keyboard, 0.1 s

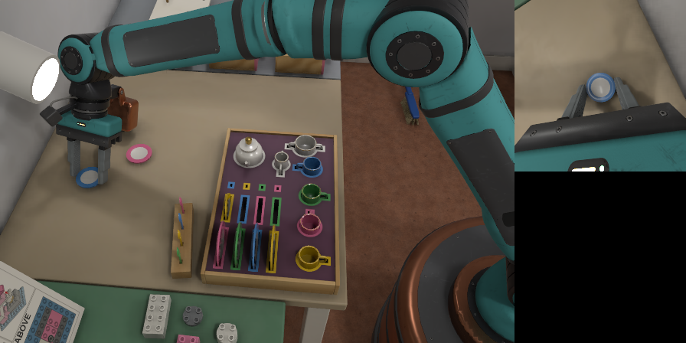R -329 714 595, -15 88 -44, -95 0 32, 51. Camera 731, 0 77 64, 100 0 0

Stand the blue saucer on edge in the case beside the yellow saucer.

> d20 r5 s4 x6
